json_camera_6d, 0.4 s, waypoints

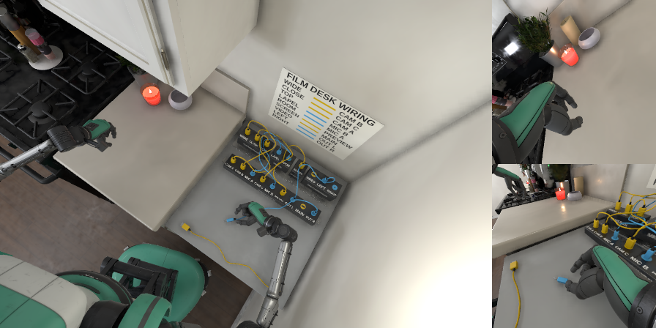R -30 207 976, -72 37 59, -19 -92 33, 9, tips 15 30 124, 15 64 125, 6 43 75, -10 40 66, -21 39 60. L -516 -92 951, -9 36 93, -26 89 -37, 9, tips 15 -30 124, 15 -65 125, 6 -43 74, -10 -40 66, -21 -39 60. Base. Camera 1028, 8 -35 -93
{"right": {"position": [-0.030, 0.207, 0.976], "rotation": [-0.668, -0.125, -0.733, -0.194, -0.922, 0.334], "gripper": 0.009, "thumb": [0.015, 0.030, 0.124], "index": [0.015, 0.064, 0.125], "middle": [0.006, 0.043, 0.075], "ring": [-0.010, 0.040, 0.066], "little": [-0.021, 0.039, 0.060]}, "left": {"position": [-0.516, -0.092, 0.951], "rotation": [0.961, 0.276, -0.016, -0.262, 0.890, -0.372], "gripper": 0.009, "thumb": [0.015, -0.030, 0.124], "index": [0.015, -0.065, 0.125], "middle": [0.006, -0.043, 0.074], "ring": [-0.010, -0.040, 0.066], "little": [-0.021, -0.039, 0.060]}, "base": [0.000, 0.000, 0.000]}

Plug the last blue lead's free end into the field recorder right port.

{"right": {"position": [-0.036, 0.210, 0.978], "rotation": [-0.669, -0.121, -0.734, -0.195, -0.923, 0.330], "gripper": 0.009, "thumb": [0.015, 0.029, 0.124], "index": [0.015, 0.064, 0.125], "middle": [0.006, 0.043, 0.075], "ring": [-0.009, 0.040, 0.066], "little": [-0.020, 0.039, 0.060]}, "left": {"position": [-0.516, -0.092, 0.951], "rotation": [0.961, 0.276, -0.016, -0.262, 0.890, -0.373], "gripper": 0.010, "thumb": [0.015, -0.030, 0.124], "index": [0.015, -0.065, 0.125], "middle": [0.007, -0.044, 0.074], "ring": [-0.010, -0.040, 0.066], "little": [-0.021, -0.040, 0.059]}, "base": [0.000, 0.000, 0.001]}
